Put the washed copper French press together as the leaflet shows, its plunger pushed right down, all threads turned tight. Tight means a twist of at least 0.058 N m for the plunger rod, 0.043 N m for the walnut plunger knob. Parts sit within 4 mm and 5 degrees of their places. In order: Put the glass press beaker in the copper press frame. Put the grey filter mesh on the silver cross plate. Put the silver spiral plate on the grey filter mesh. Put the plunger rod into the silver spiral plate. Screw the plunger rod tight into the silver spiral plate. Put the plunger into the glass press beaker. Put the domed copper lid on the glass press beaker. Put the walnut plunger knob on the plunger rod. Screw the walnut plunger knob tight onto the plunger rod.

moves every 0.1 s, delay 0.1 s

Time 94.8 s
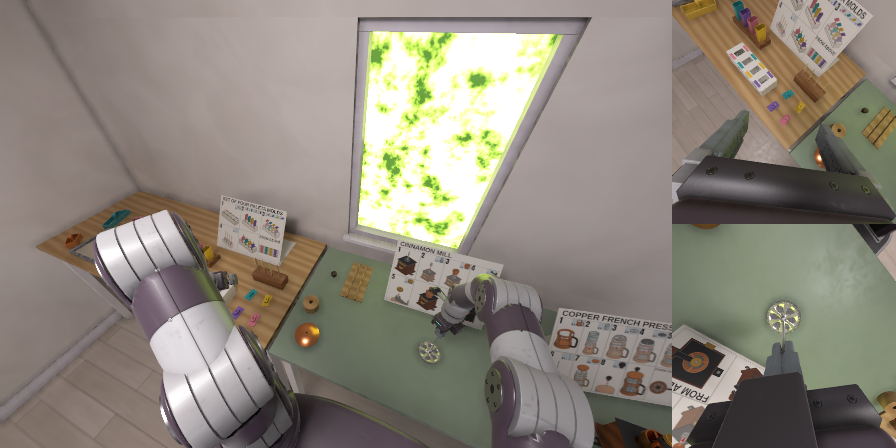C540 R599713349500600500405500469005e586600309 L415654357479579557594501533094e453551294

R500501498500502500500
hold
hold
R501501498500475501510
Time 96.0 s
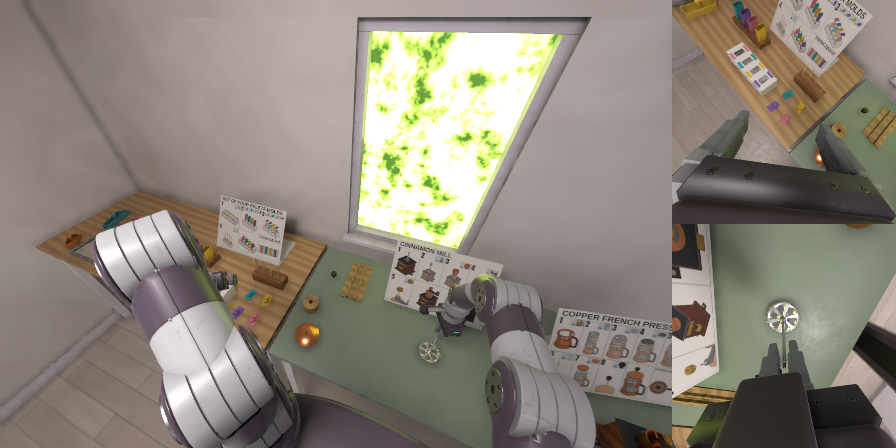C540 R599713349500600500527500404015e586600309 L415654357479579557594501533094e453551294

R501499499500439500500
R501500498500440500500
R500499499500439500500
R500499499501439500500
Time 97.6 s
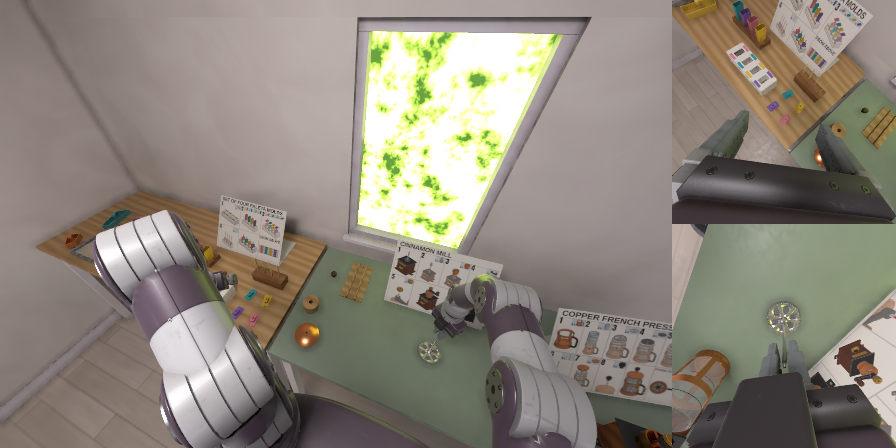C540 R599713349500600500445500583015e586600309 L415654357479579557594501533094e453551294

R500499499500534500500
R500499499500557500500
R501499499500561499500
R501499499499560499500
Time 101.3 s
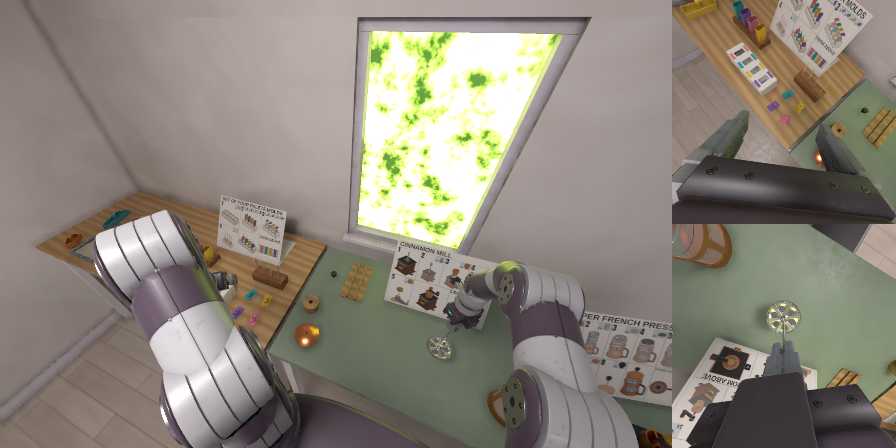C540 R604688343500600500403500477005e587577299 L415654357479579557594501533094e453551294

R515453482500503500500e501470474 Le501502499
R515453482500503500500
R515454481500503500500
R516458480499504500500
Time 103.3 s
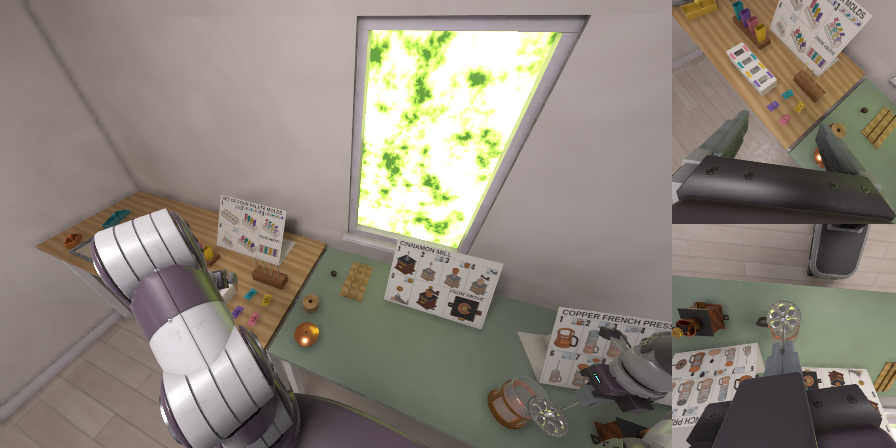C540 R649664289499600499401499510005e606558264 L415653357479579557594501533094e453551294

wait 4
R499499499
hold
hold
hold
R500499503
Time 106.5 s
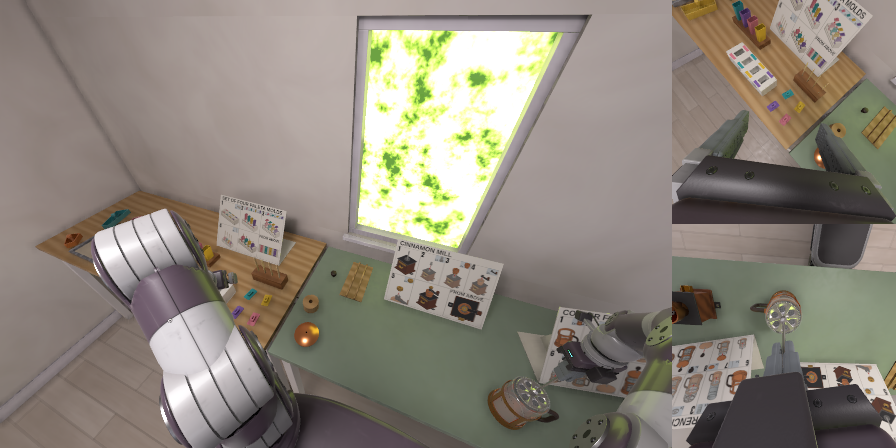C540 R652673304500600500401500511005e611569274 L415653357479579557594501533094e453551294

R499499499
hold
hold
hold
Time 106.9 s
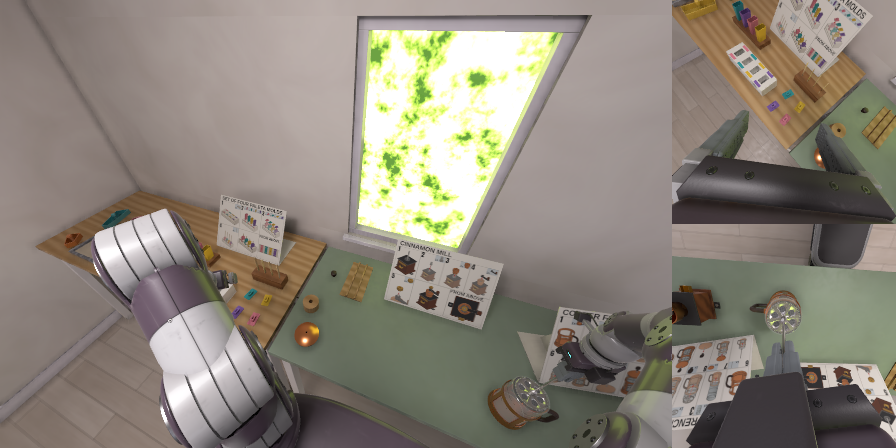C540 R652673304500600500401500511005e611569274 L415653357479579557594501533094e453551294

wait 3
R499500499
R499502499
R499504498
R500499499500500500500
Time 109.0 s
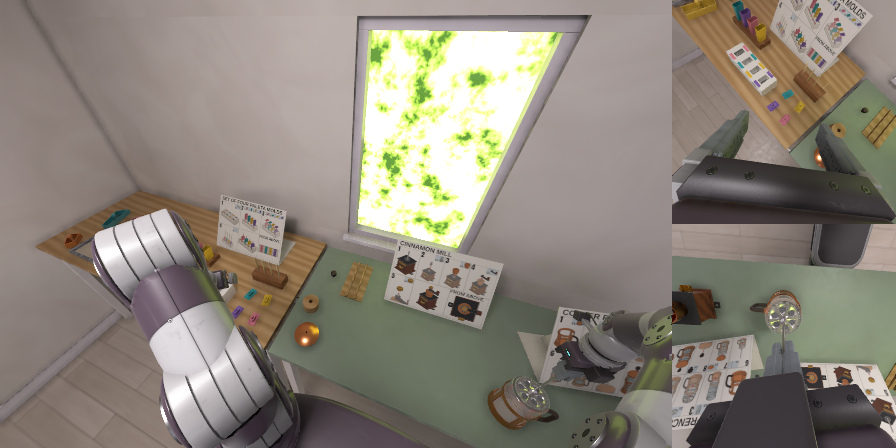C540 R652674305500600499401500511005e611569275 L415653357479579557594501533094e453551294

R498499498
R498500497
R499500496
R500499496
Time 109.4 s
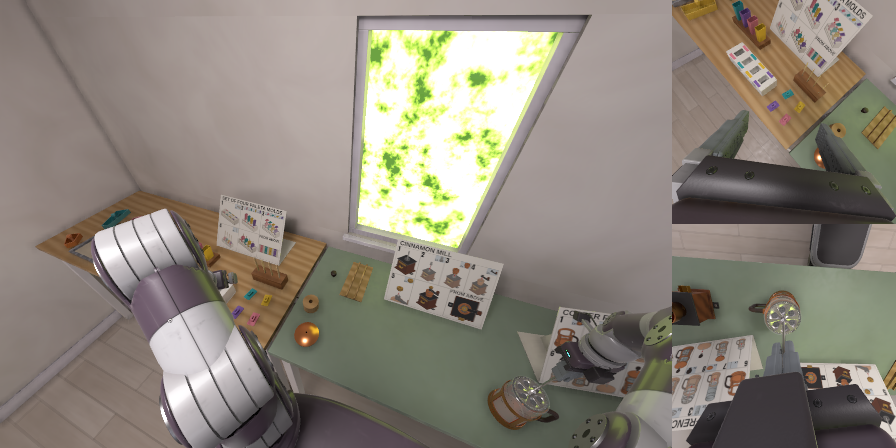C540 R652674304499600500401499511005e611569274 L415653357479579557594501533094e453551294

R501499497
R502500498
R502500499
R502499500
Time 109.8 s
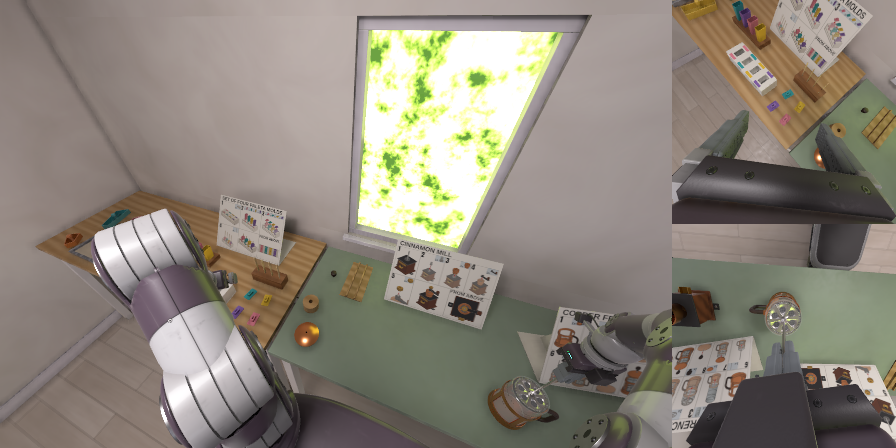C540 R652674304499600499401499511005e612569274 L415653357479579557594501533094e453551294

R502499501
hold
R499499501
R498500500
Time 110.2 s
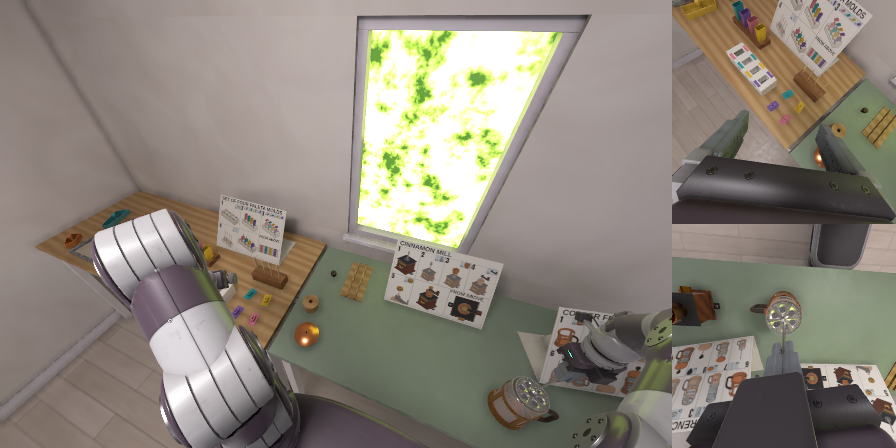C540 R653674304499600499401499511005e612570274 L415653357479579557594502533094e453551294

R498500499
R498500498
hold
hold
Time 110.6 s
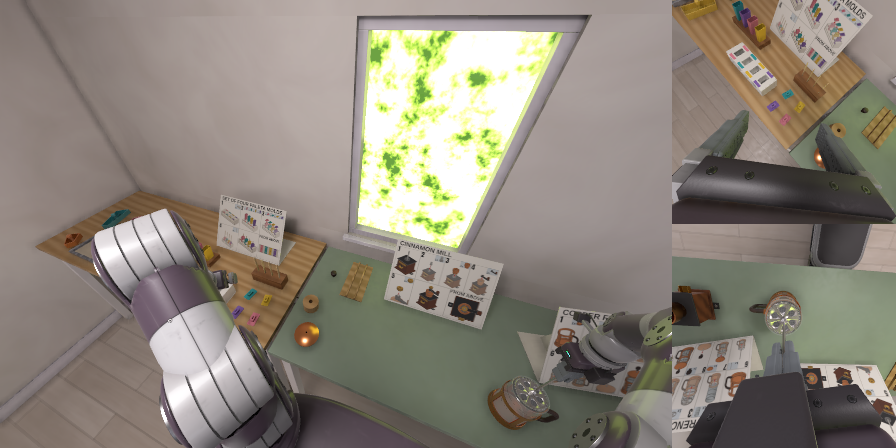C540 R652674304499600499401499511005e612570274 L415653357479579557594501533094e453551294

R499499499
R499500499
R499502499
R499502499
hold
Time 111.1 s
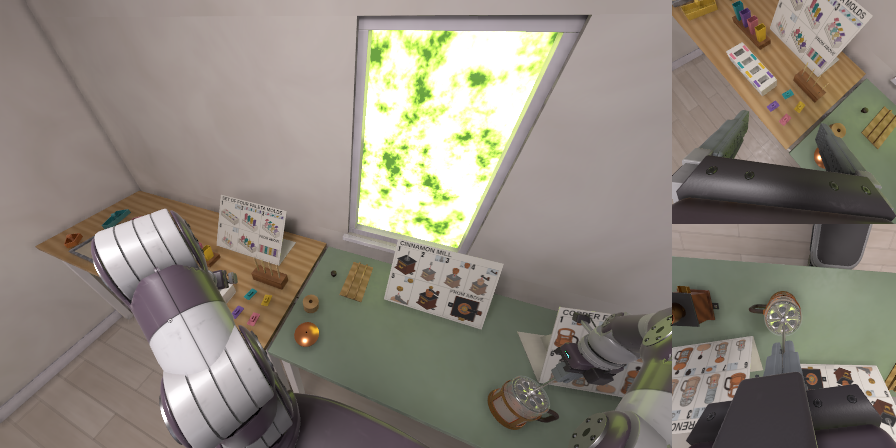C540 R652675304499600499401499511005e612570275 L415653357479579557594501533094e453551294

hold
R500499499
R500502499
R499506498
R499513498
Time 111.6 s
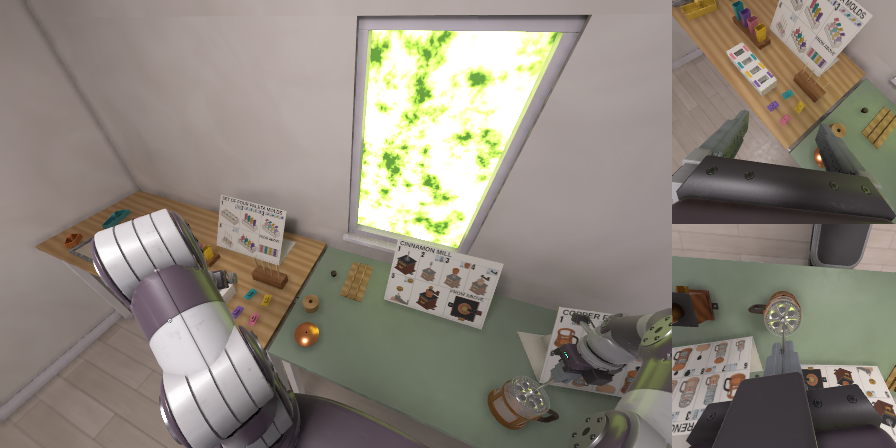C540 R652677304499600499401499511005e613571275 L415653357479579557594501533094e453551294

R499518499
R499523499
R499526498
R499527498
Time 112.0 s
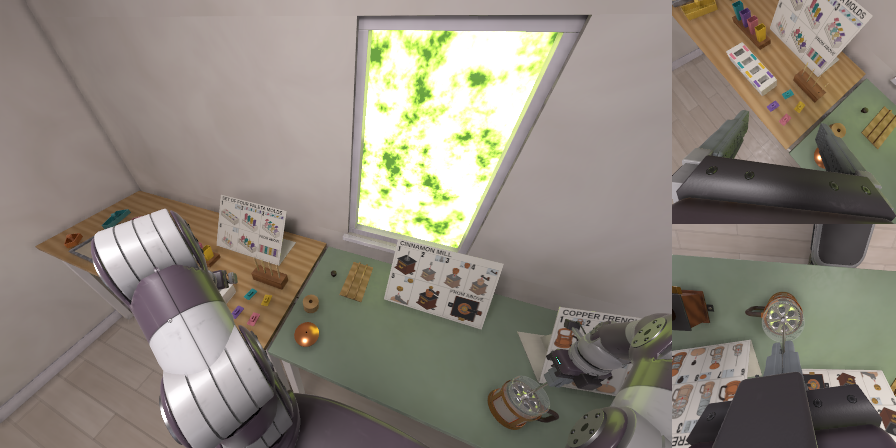C540 R652685304499600499401499511005e614576276 L415653357479579557594501533094e453551294

R499526498
R499525499
R499526498
R499524499
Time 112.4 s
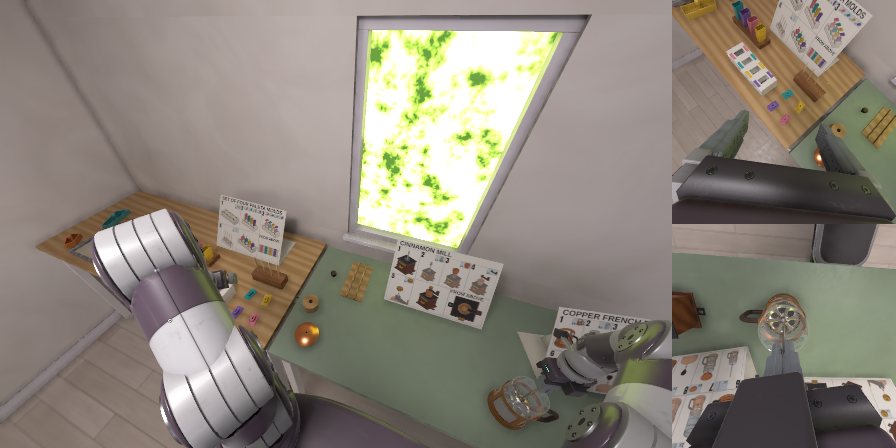C540 R652699304499600499401499511005e618586279 L415653357479579557594501533094e453551294

R499521499
R499515499
R499509498
R500503499
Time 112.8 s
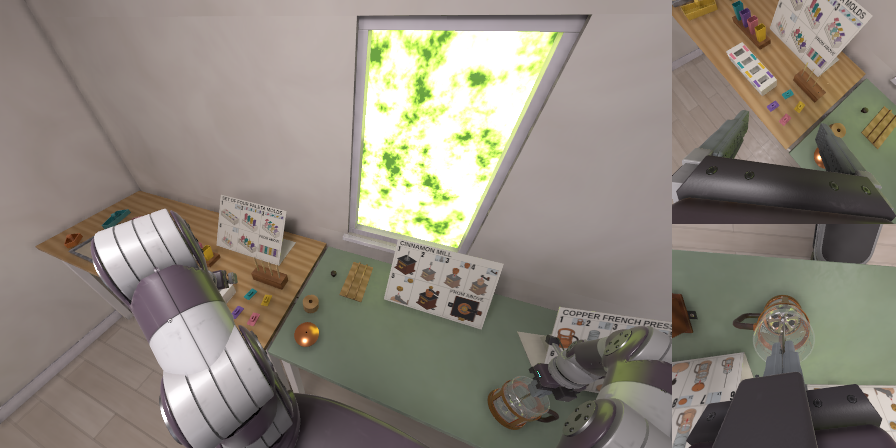C540 R652706304499600499401499511005e620592280 L415653357479579557594501533094e453551293

R499500499
hold
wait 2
R500501499
R500504499
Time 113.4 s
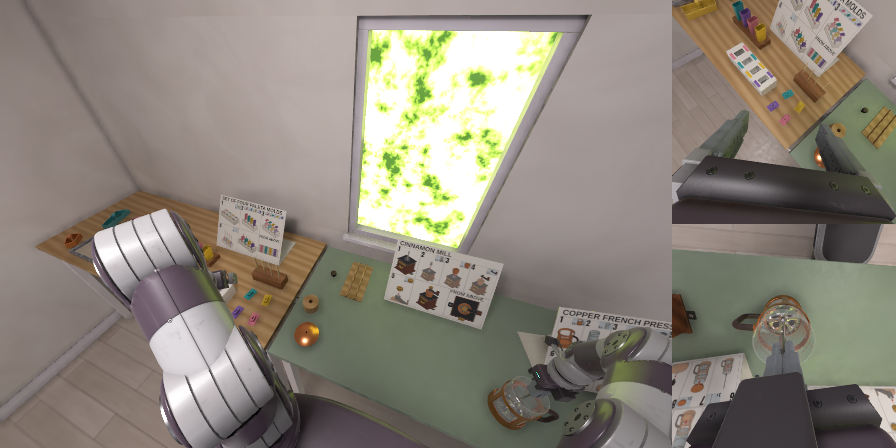C540 R652706304499600499401499511005e620592280 L415653357479579557594501533094e453551294

R499505499
R499504499
R499499499
hold
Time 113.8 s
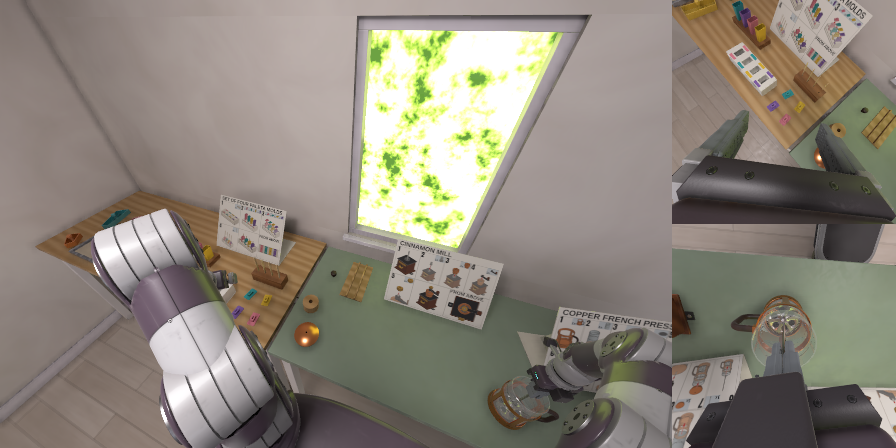C540 R652708304499600499401500511005e620594281 L415653357479579557594501533094e453551294

hold
hold
hold
hold
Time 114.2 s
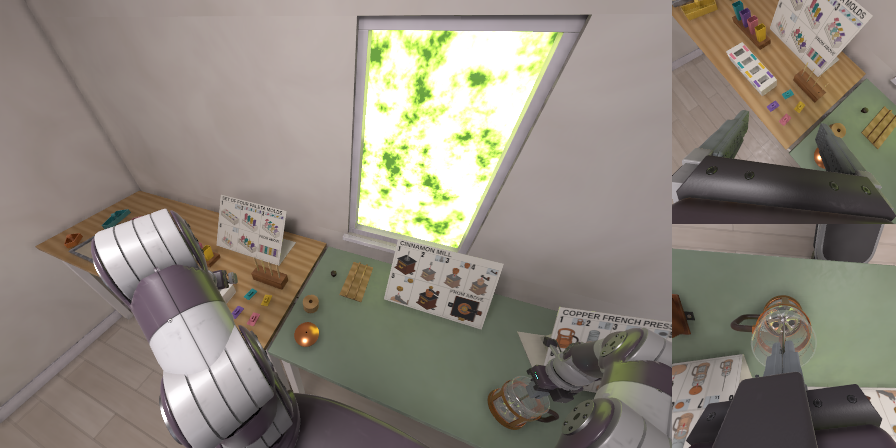C540 R652708304499600499401499511005e620594281 L415653357479579557594502533094e453551294

R500499499500500500519
hold
hold
hold
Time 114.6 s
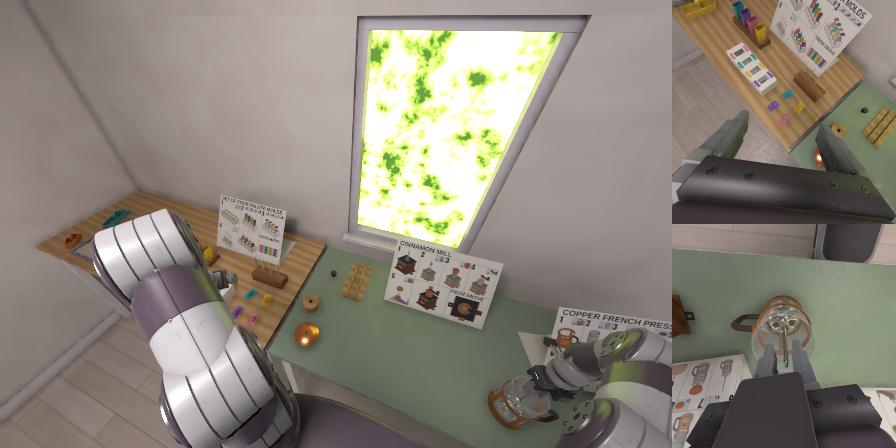C540 R652708304499600499401499511024e620594281 L415653357479579557594501533094e453551294

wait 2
R499495499 L501502498498504502500
R499491499 L503505497494509506460
R499484499 L505511497490517510460
R498477499500499500500 L508516496485524514460
R495468501500496499500 L511520494481533519460
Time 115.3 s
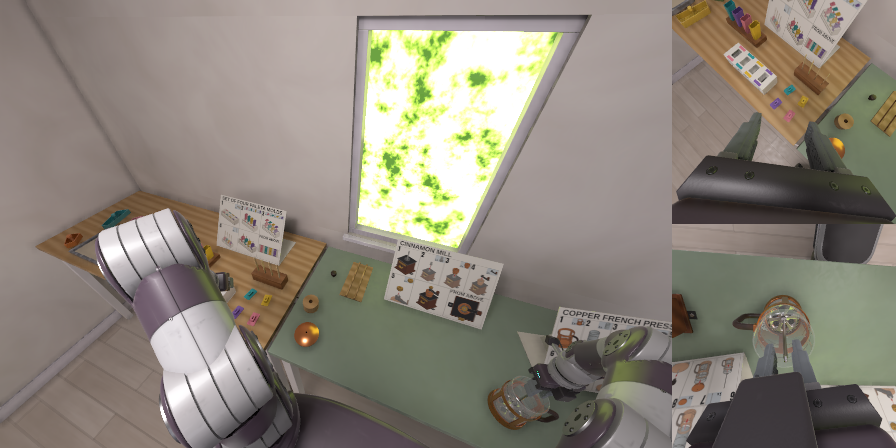C540 R652703304499600499401499511024e619588280 L417657357480583552598514515050e453552296

R490462502501492499476 L512523493478540523463
R482462505502485499500 L512525492477543524500
R473465508503477499500 L512525492476545524500
R463473512503468498500 L512524493477547524500
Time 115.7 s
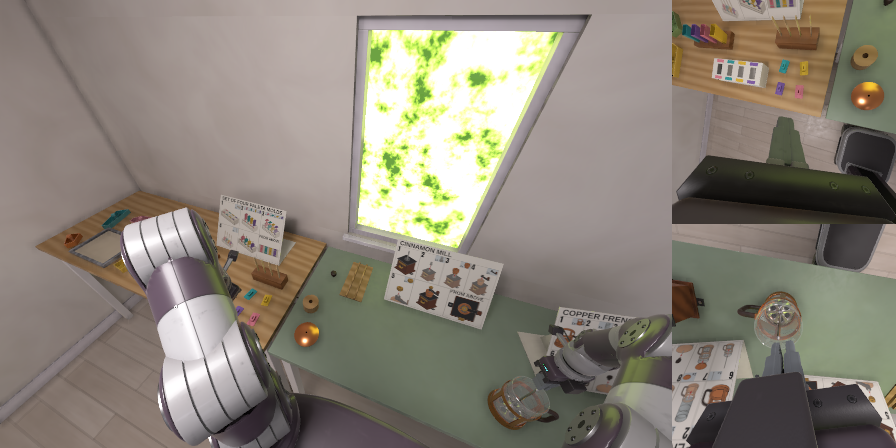C540 R646688306502600502400502494000e611574278 L422667354476590535578539451000e455556303

R456481514503461498500 L511524494477548523500
R451490516503456498500 L511524494477548523500
R448496516503453498500 L512524494478548523500
R446499516502451497500e484494505 L512523495479549522500e512520516
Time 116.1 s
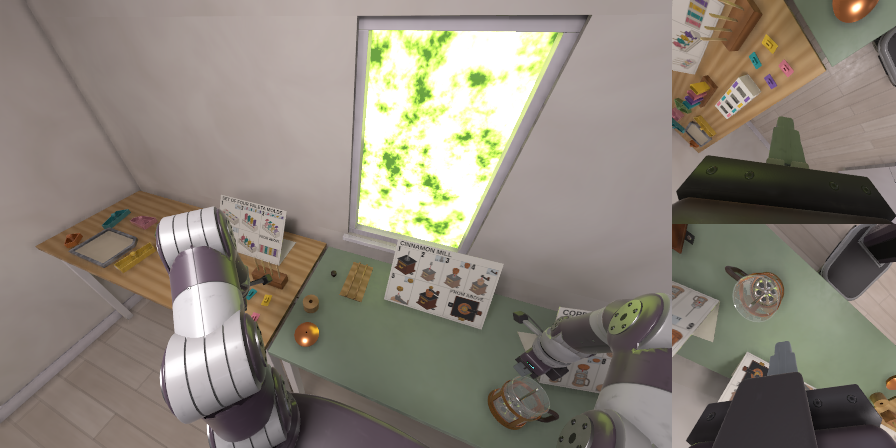C540 R628682312503600507420507441000e599566280 L427677352466591524511529405000e458563312

R447500517503449495500e470493509 L512522496479549521500
R447500517503448494500 L512522496480548520500
R446499517503448493500 L513523496481548520500
R446499517504448492500 L513523497483548519500
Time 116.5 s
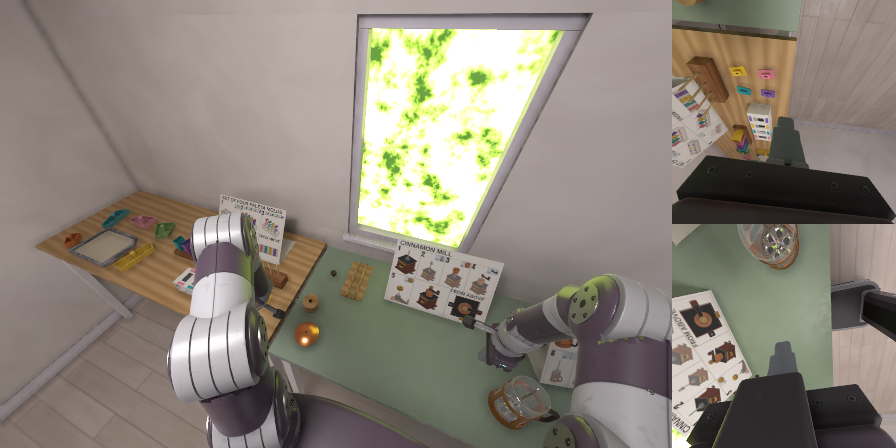C540 R606681319504599513481514403000e585563283 L432686351455586525440492420000e463571319

R446500517505448491500 L514523498484547517500
R446499518505447490500 L514523497485545516500
R447499518506447489500 L515523497487543516500
R450500518506451489500 L514521498490540513500
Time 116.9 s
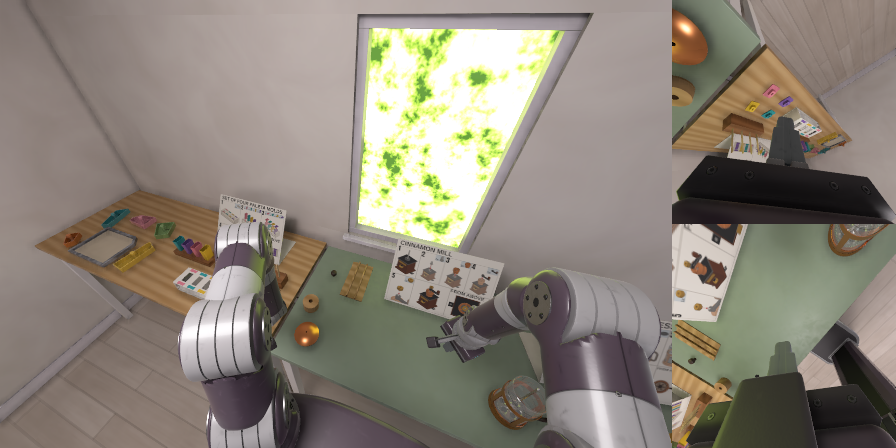C540 R584681327505597523556517419000e572562284 L438697350455582536411459480000e465582324

R453501516506457490500 L513519498493535511500
R453504516506458489500 L513519498494534510500
R450510517506456487500 L515521498496535510500
R448517517506455485500 L516523498498535510500
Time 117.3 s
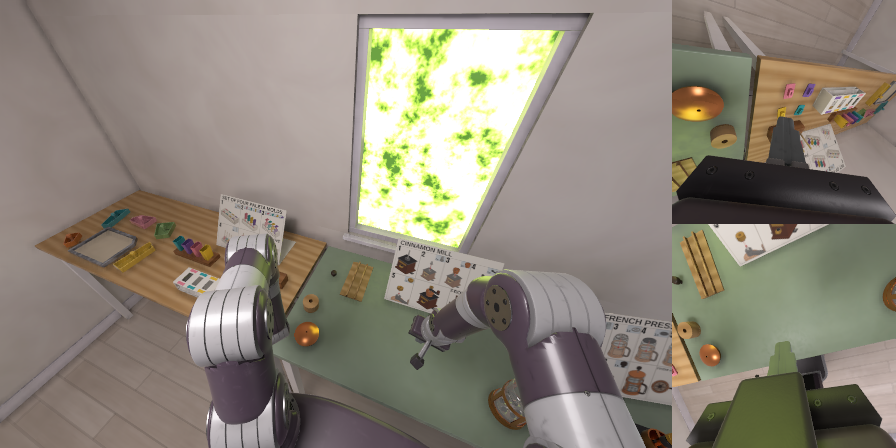C540 R565683334502594534595509470000e561565288 L444705351464579549423445532000e463592327

R450523517506457485500 L516524498500534509500
R452528516506458485500 L516523497502532509500
R453531514507459485500 L516522497505530508500
R454531514508460485500 L515520497506526507500
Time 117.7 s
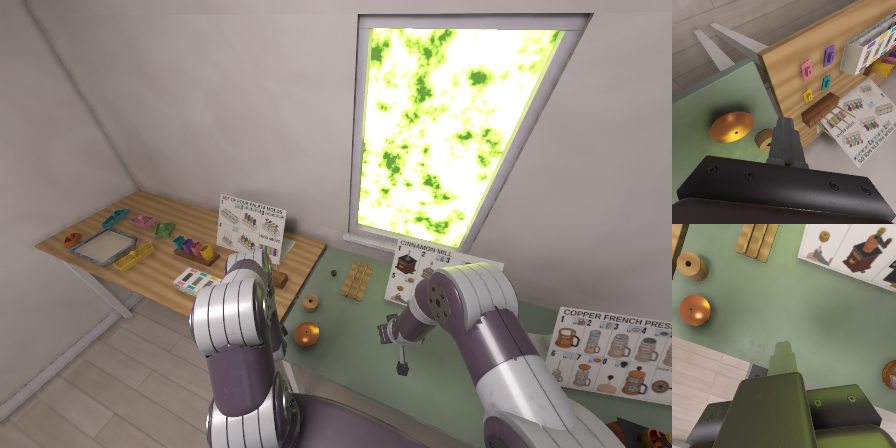C540 R547692340500591541597489524000e551573295 L450715350478576561451437561000e460603326

R454532514509461484500e465537518 L513517497507521506500
R454532515511463484500e463539516 L510512498507515504500e488525489
R455531516513464484500 L506507498505509502500
R455531515514465484500 L503504498503505501500
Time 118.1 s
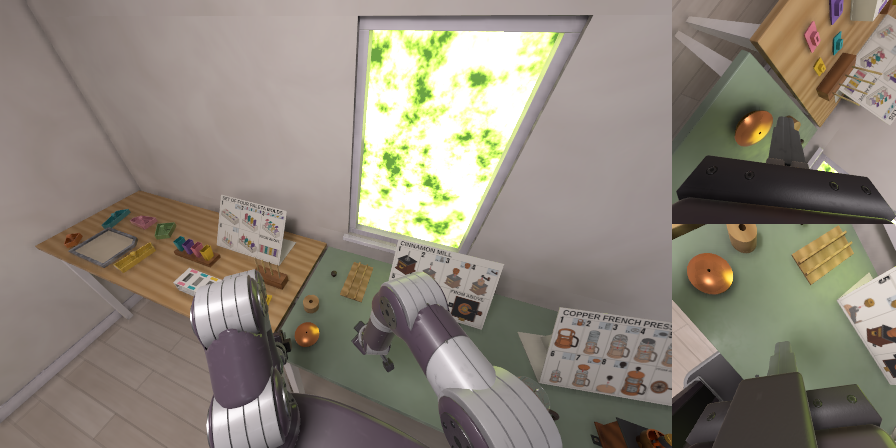C540 R527706347496586550565464567000e536589302 L456723350493569572478428566000e454617323

R455530515516467484500
R458528513517471485500 L500499499501500500500
R464523511516476487500
R473517508513483491500
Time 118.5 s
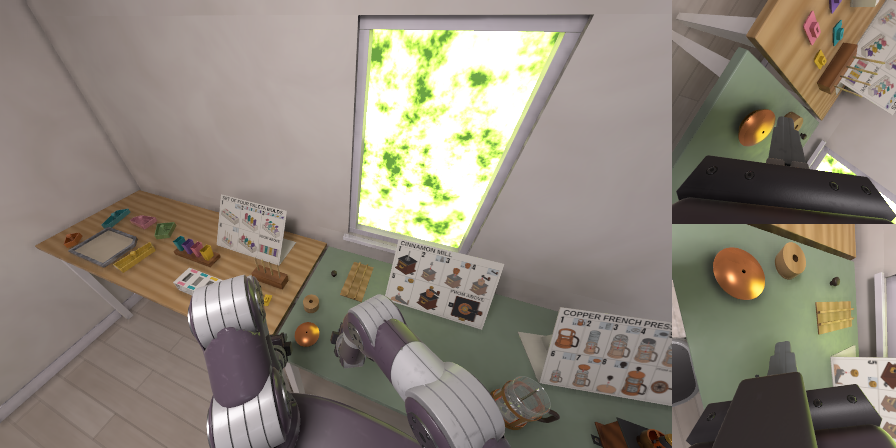C540 R507720354487574566514436575000e522612300 L457724350496567574482426565000e453619322

R482512505510488494500
R489506503507493497500
hold
hold
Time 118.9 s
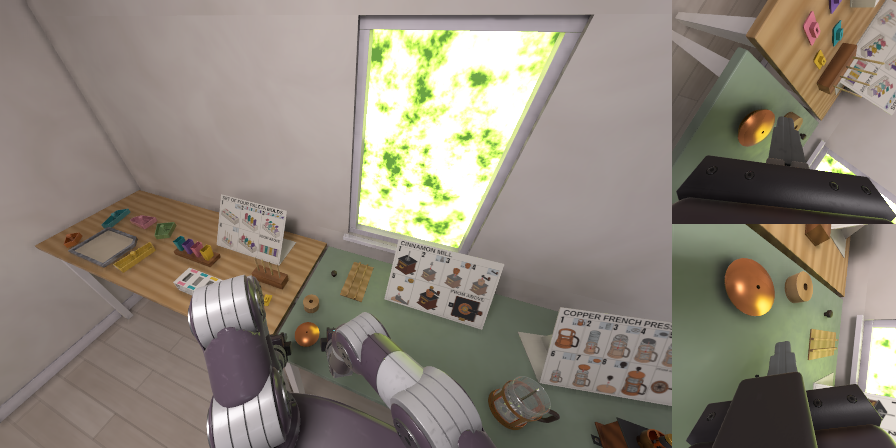C540 R500725357483567572498427568000e520619299 L457724350496567575482426565000e453619322

hold
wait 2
R501499498
hold
hold
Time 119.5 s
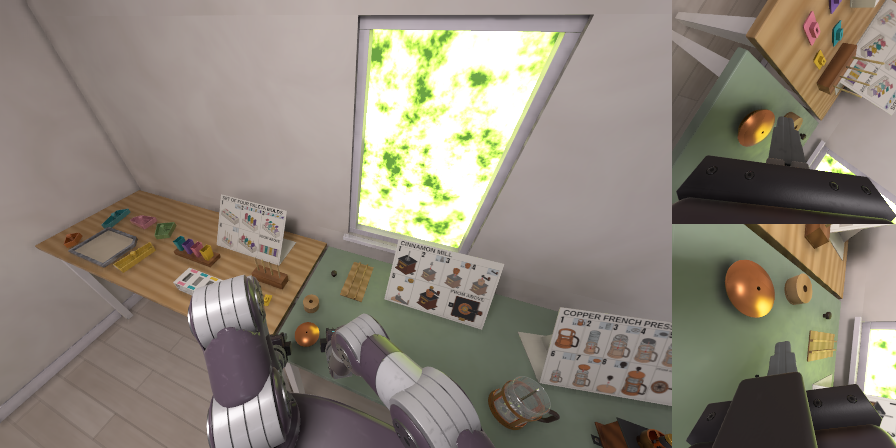C540 R500725356482567572498426567000e520619299 L457724350496567575482426565000e453619322

hold
R500500502500500500540 L501501502500500500540
R499502507500500500540 L500503506500500500540
R497506513500500500540 L500506513500500500540
R495509518500500500540 L499509519500500501540
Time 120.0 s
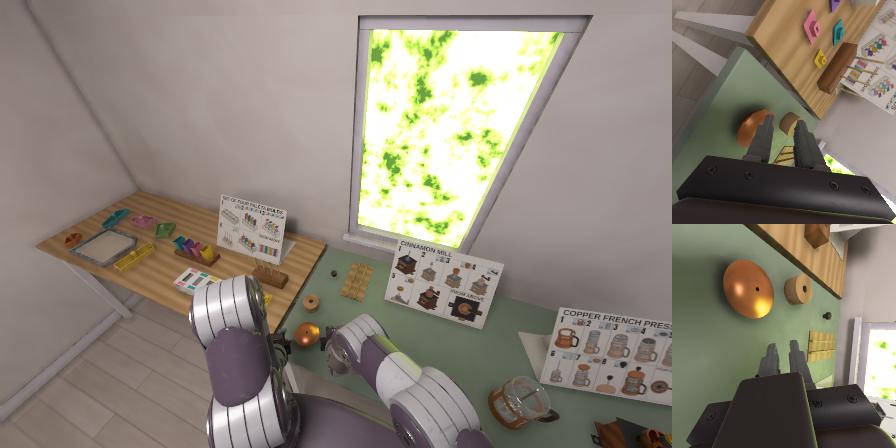C540 R499726359482567572498426567042e520622300 L457725352496567574482426565053e454620323

R493510523500500500538 L499511523
R493510525 L499512524
R493511525 L500512523
R493512522 L500512521
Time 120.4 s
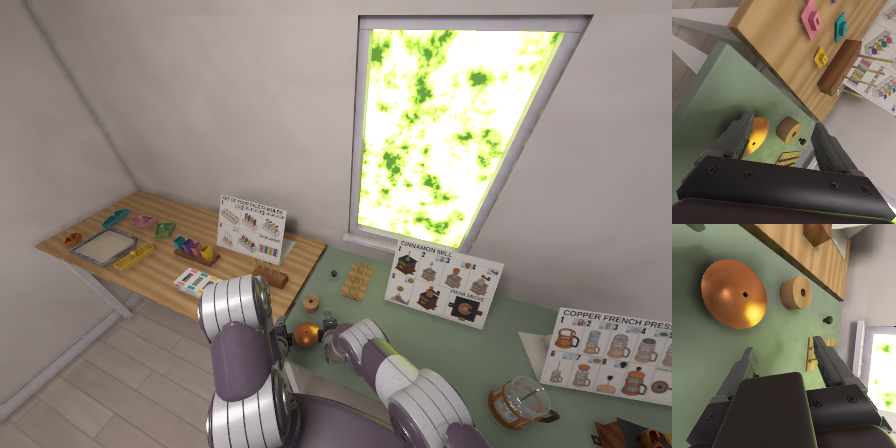C540 R496730369483567572497426568080e522631300 L456731362495566575482426565080e457624326

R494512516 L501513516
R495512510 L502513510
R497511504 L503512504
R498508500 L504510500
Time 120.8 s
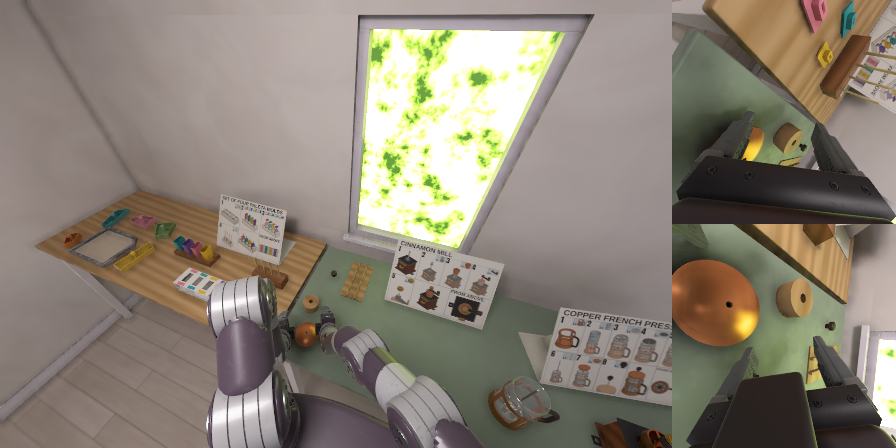C540 R494736375483567572497426568080e523639300 L457736368495566575482426565080e458629327

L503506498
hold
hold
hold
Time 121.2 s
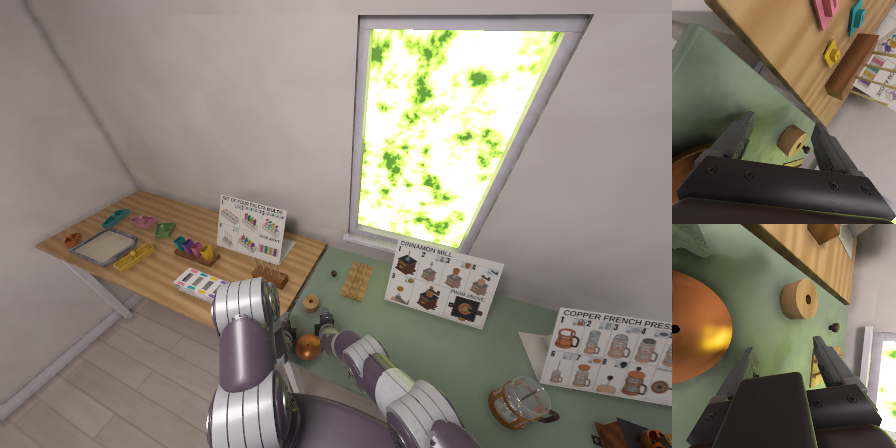C540 R493738376482567572497426568080e524643299 L457739369495566575482426565080e459632327

hold
R501496499 L501495499
R501491498 L501490499
R502485497 L502484498500501500500
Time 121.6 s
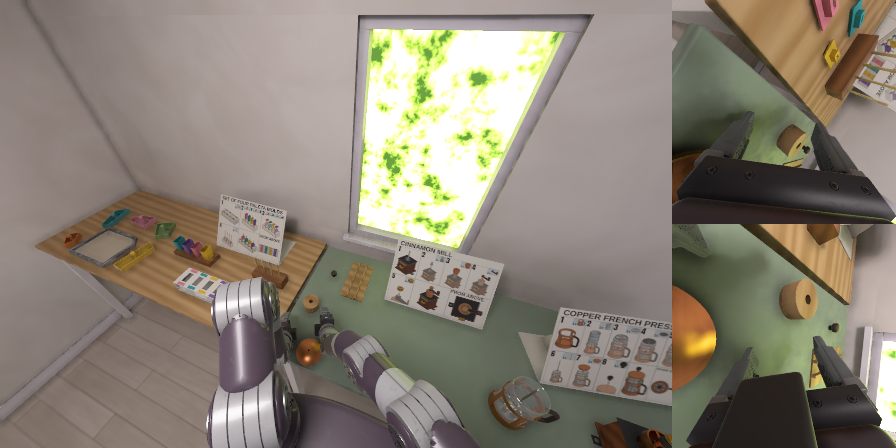C540 R493737376482567572497426567080e524642299 L457739369495567574482426565080e460631327

R505481495499500499500 L506478497499502500500
R513479492499502499500 L514471495498503499500
R521480488499504498460 L524468494498505499460
R532485482498506498460 L535468492497508500460
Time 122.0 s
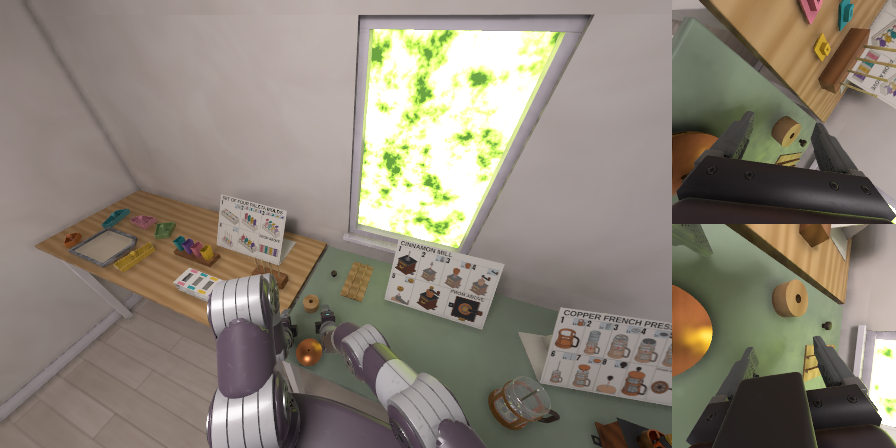C540 R495731374483567572497427568080e523632301 L460730368497568573484427567080e461622328

R541490477497508497460 L544469490496511500460
R548495473498510497460 L552473488497513500460
R551497472499511497500 L555477488498515500460
R552498470499511498500 L558484487498516500500
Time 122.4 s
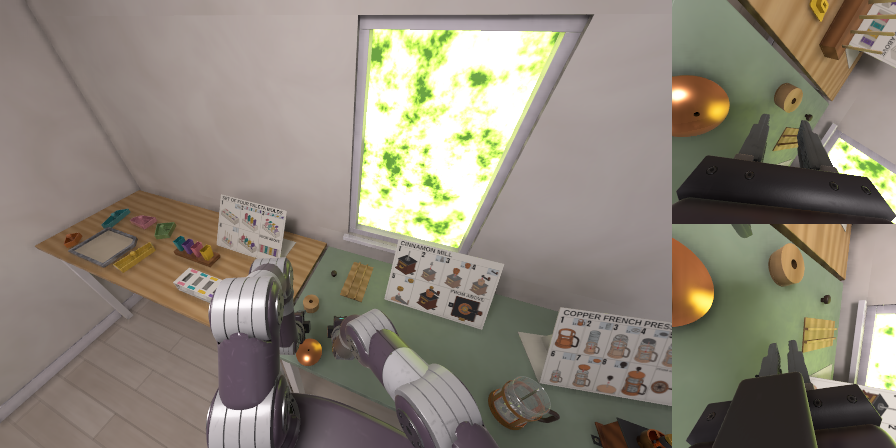C540 R513726364495570571503429570000e527619303 L480717364509572569495431572026e476605328

R552498471499511498500 L560489487499516500500
R551499471499511498500 L561495486500517500500
R552499471500512499500 L562499485500517500500
R552498470501512499500 L562504485501516499500
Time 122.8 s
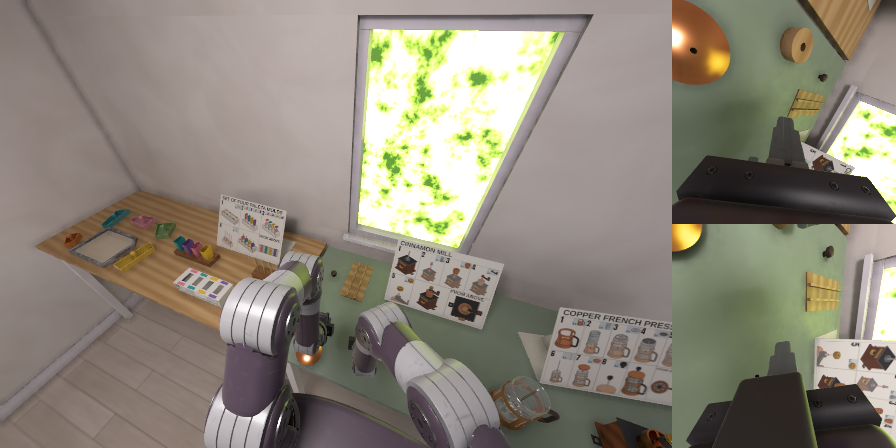C540 R534726353507571570513430570000e534616305 L504713359524573564513432572000e494602325

R552498471501512499500 L561508486502515498500
R552498470502513500500 L559512486503515498500
R552498470502514501500 L556516486503514498500
R551498471503515501500 L549516487503511497500
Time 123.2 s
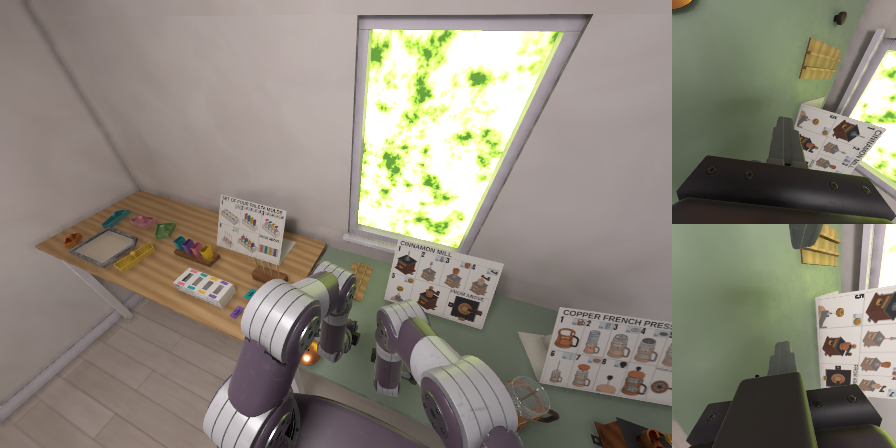C540 R553725343517570569524429566000e541616306 L526716355536571561525430567000e506606321

R549498472503515501500 L541514490502509497500
R543498474503514501500 L529510492502506497500
R536498478503512501500 L518506494501504498500
R525498484503509500500 L508503496
